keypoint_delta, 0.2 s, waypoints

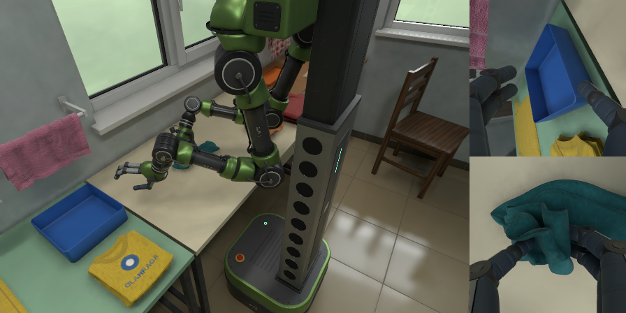R -244 797 1014, -6 99 -11, 47 12 88, 31, tips 0 -25 146, 12 23 147, -12 23 146. L -397 678 730, -89 44 8, 45 88 14, 70, tips 0 44 146, 12 -44 147, -12 -43 147. Base. Camera 979, -2 62 78, 100 3 0

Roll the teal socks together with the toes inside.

R497497495505505509513498523t500496500i500505500m500505500 L500500500498496500502504501t500500500i500500500m500500500 B500500500
